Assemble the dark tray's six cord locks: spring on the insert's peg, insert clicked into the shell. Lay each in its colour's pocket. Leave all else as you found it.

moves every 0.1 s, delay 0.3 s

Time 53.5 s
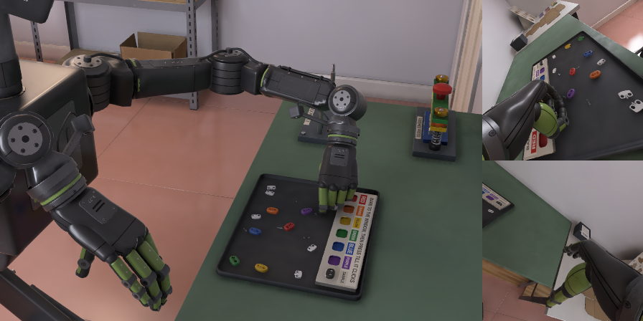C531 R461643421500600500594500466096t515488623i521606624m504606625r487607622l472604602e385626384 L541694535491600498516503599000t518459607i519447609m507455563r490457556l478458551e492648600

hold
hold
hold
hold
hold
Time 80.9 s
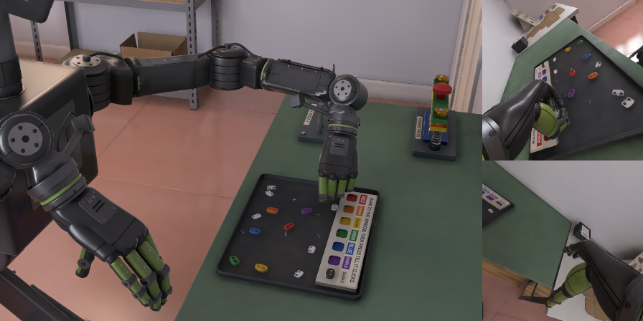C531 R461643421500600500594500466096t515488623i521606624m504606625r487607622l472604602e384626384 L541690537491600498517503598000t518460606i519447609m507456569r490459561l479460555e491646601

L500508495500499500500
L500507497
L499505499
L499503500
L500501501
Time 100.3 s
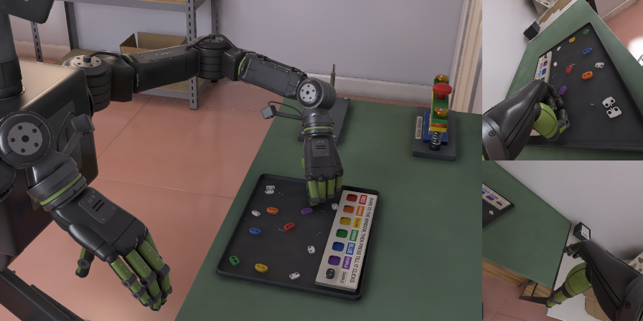C531 R461643421500600500594500466096t515488623i521606624m504606625r487607622l472604602e385627384 L536694541500600497494503600000t517463606i519444608m507457574r490460566l479461559e482645616

hold
hold
hold
Lt500495500i500505500
hold
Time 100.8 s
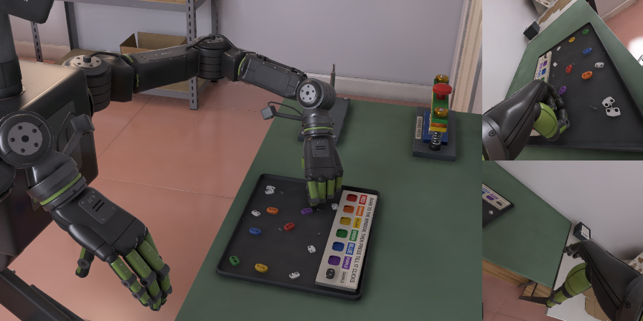C531 R461643421500600500594500466096t515488623i521606624m504606625r487607622l472604602e385627384 L536694541500600497494503600000t517463606i519444608m507457574r490460566l479461559e482645616

hold
Lt500500499i500501499
Lt501499498i501502498m500500498r500500498l500500499
Lm500500497r500500497l500500497
Lt500498499i500503499m500500497
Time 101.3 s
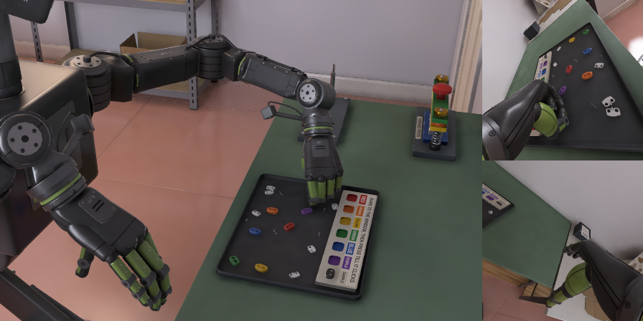C531 R461643421500600500594500466096t515488623i521606624m504606625r487607622l472604602e385627384 L536694541500600497494503600000t517460607i519447608m507457574r490460566l479461559e482645616

Lm500500497r500500497
Lr500499498l500499498
Lm500499498
L499497500t501497499r500499499
L499495500
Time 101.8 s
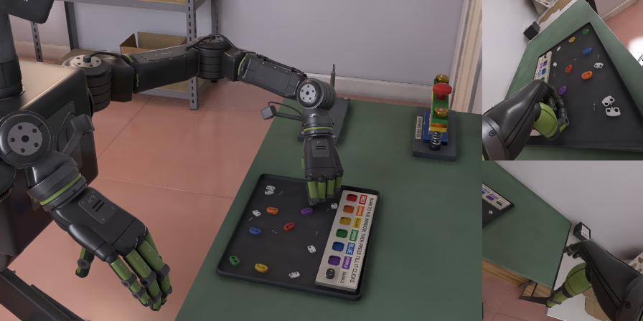C531 R461643421500600500594500466096t515488623i521606624m504606625r487607622l472604602e385627384 L536694541500600497494503600000t517460606i519448608m507457570r490460562l478460556e482645616

L500492500
L500490500
L499492500
L499496500
hold
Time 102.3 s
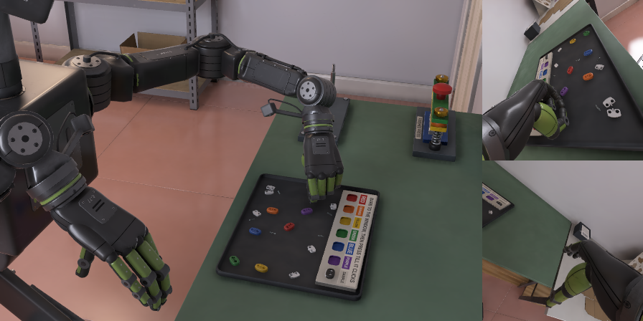C531 R461643421500600500594500466096t515488623i521606624m504606625r487607622l472604602e385627384 L536691541500600497494503600000t518460606i519447608m507456569r490459561l478460555e482644616

hold
hold
hold
hold
L500499499
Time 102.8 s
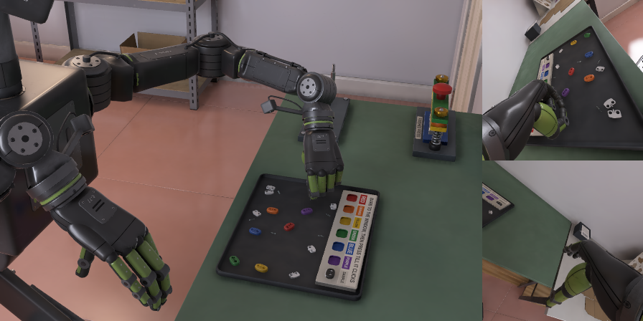C531 R461643421500600500594500466096t515488623i521606624m504606625r487607622l472604602e385627384 L536691541500600497494503600000t518460606i519447608m507456569r490459561l478460555e482644616

hold
hold
hold
hold
hold
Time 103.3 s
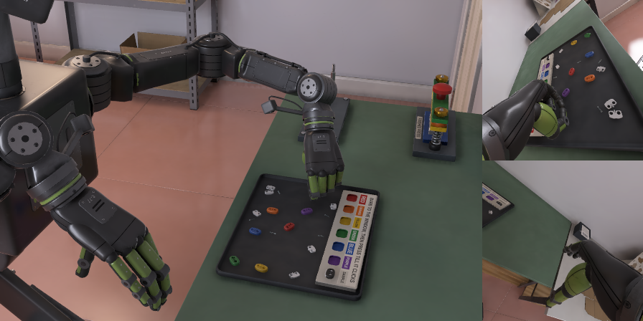C531 R461643421500600500594500466096t515488623i521606624m504606625r487607622l472604602e385627384 L536691541500600497494503600000t518460606i519447608m507456569r490459561l478460555e482644616

hold
hold
hold
hold
hold
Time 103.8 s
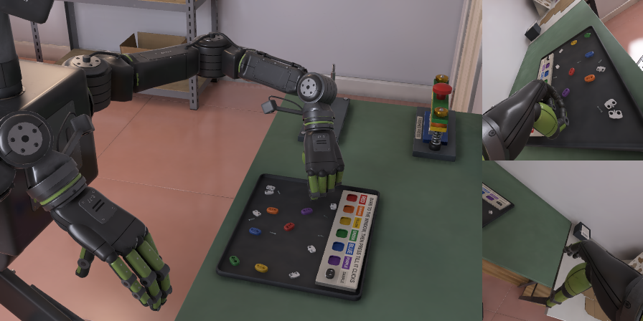C531 R461643421500600500594500466096t515488623i521606624m504606625r487607622l472604602e385627384 L536691541500600497494503600000t518460606i519447608m507456569r490459561l478460555e482644616

hold
hold
hold
hold
hold
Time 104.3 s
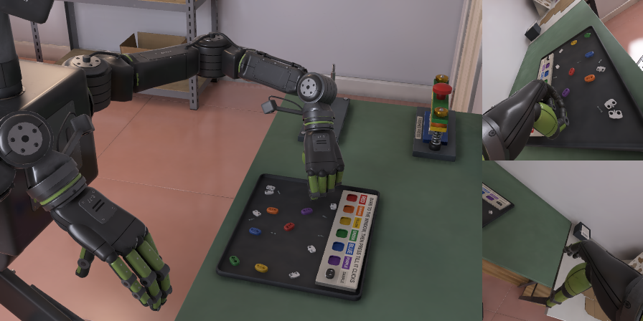C531 R461643421500600500594500466096t515488623i521606624m504606625r487607622l472604602e385627384 L536691541500600497494503600000t518460606i519447608m507456569r490459561l478460555e482644616

hold
hold
hold
hold
hold
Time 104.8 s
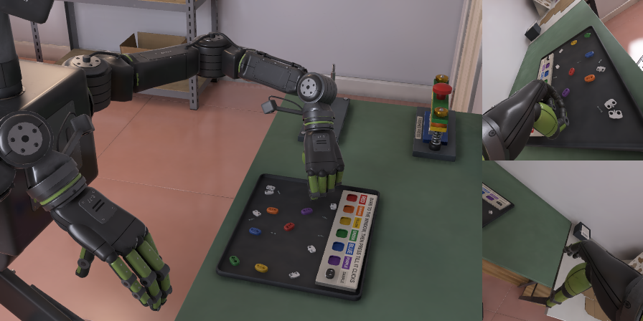C531 R461643421500600500594500466096t515488623i521606624m504606625r487607622l472604602e385627384 L536691541500600497494503600000t518460606i519447608m507456569r490459561l478460555e482644616

hold
hold
hold
L499502501
L499505501
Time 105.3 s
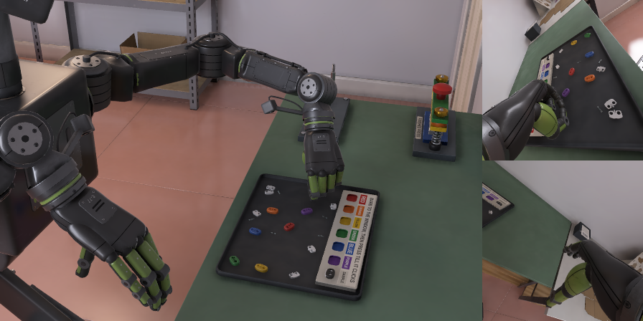C531 R461643421500600500594500466096t515488623i521606624m504606625r487607622l472604602e385627384 L536691541500600497494503600000t518460606i519447608m507456569r490459561l478460555e482644616

L499506500
L499504500
L499503500t499498499
hold
L500500500
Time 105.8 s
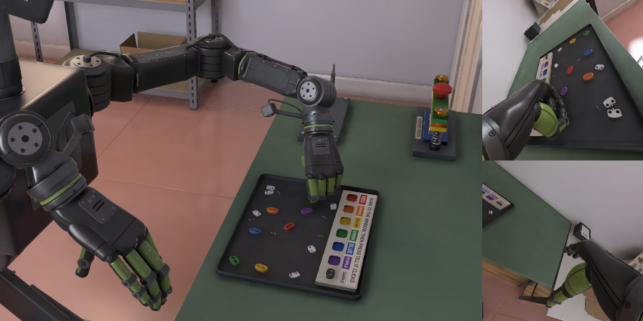C531 R461643421500600500594500466096t515488623i521606624m504606625r487607622l472604602e385627384 L536694541500600497494503600000t518460606i519447608m507456569r490459561l478460555e482645616

hold
hold
hold
hold
hold
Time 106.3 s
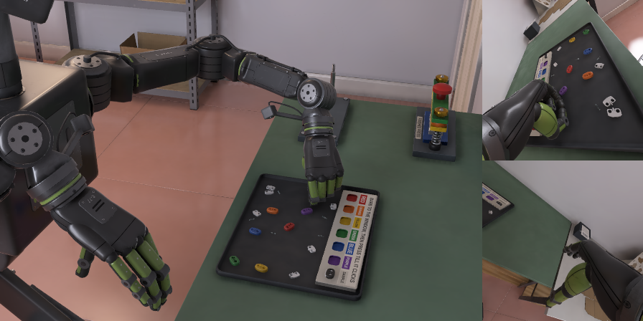C531 R461643421500600500594500466096t515488623i521606624m504606625r487607622l472604602e385627384 L536694541500600497494503600000t517460606i519447608m507456569r490459561l478460555e482645616

Lt500499500i500501499
Lt500499500i500501500
Lt500502500i500498500
Lt500504500i499496500
Lt500505500i499495500
